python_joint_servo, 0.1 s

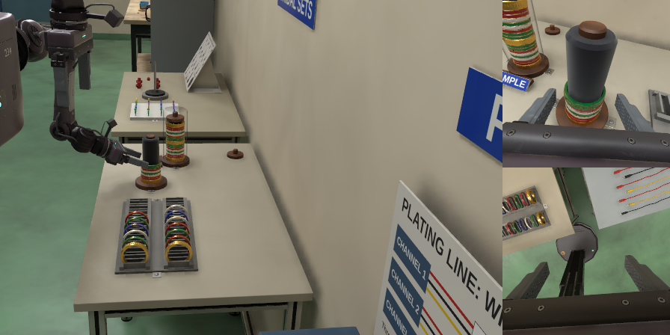R joints -16 146 60 118 -80 60 163, 348 -141 548, 0 0 -100, 0 -100 0, 110. L joints 25 83 -122 84 68 -28 -75, 282 629 91, 80 42 -44, 47 -88 1, 86. Torso joints 922. Base. Camera 736 -1194 858, -4 92 -39, 100 6 5
right.servo_j([-0.274, 2.554, 1.049, 2.056, -1.403, 1.039, 2.837])
right.gripper.move(0.110)
left.servo_j([0.428, 1.455, -2.124, 1.461, 1.180, -0.484, -1.301])
left.gripper.move(0.086)
torso.move(0.922)
base.move(0.000, 0.000, 0.000)

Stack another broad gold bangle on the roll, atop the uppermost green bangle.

right.servo_j([-0.275, 2.555, 1.047, 2.054, -1.402, 1.037, 2.834])
left.servo_j([0.452, 1.567, -2.095, 1.700, 1.092, -0.506, -1.319])
